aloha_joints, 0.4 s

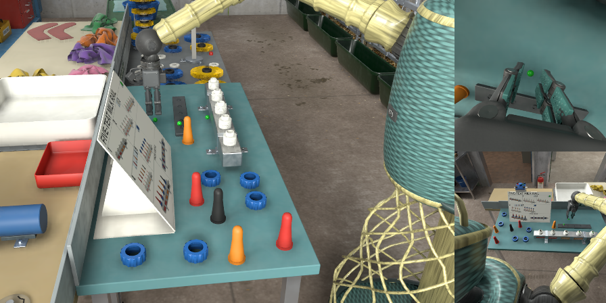R joints 113 41 42 77 -63 -64 15, 875 -400 57, 0 0 -100, 13 -99 0, 34. Torso joints 619. Base. Camera 639 1053 717, -1 -87 -50, -100 1 2
[1.974, 0.707, 0.731, 1.348, -1.102, -1.123, 0.270, 0.30, 0.619, 0.000, 0.000, 0.000]

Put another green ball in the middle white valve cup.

[1.944, 0.702, 0.716, 1.345, -1.104, -1.083, 0.270, 0.30, 0.619, 0.000, 0.000, 0.000]
